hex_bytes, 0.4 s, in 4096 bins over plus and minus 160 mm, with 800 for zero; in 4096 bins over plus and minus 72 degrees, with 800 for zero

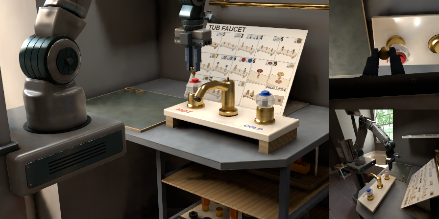R 78 318 1462, -1 100 1, 76 1 -65, 18. Base. Camera 496, -1 30 95, 100 4 0

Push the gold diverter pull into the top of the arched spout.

711C1B65B7F580883AFFF800800800
